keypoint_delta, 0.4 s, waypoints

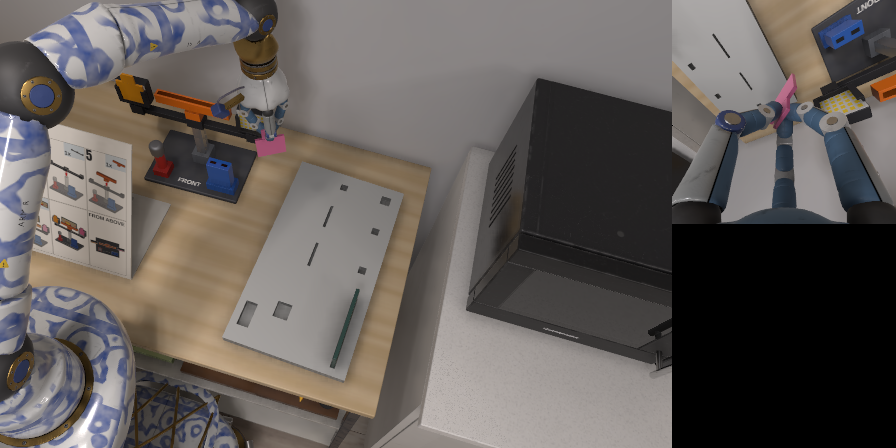R -65 766 631, 6 100 -3, -25 4 97, 2, tips 0 -10 147, 7 5 146, -7 5 146. Base. Camera 1018, 7 87 49, 100 -8 0

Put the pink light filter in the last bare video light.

R453445568498500499516499491t500512495i495490496m506490495 B500500500
